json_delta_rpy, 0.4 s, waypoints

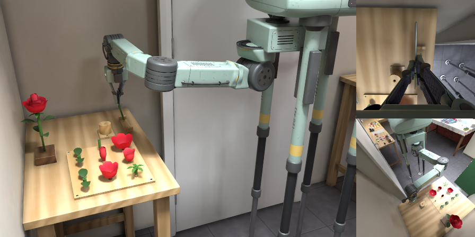R 709 -268 107, 3 -15 -99, -98 -19 0, 3. Base. Camera 696 1138 635, -16 -90 -41, -98 18 -1

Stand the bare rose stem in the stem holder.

{"arm": {"position": {"x": 19.1, "y": 30.3, "z": 48.7}, "rotation": {"roll": -25.2, "pitch": -4.3, "yaw": 0.8}, "grip": 0.00}, "base": {"forward": -0.1, "left": 0.0, "turn_left": 0.0}}
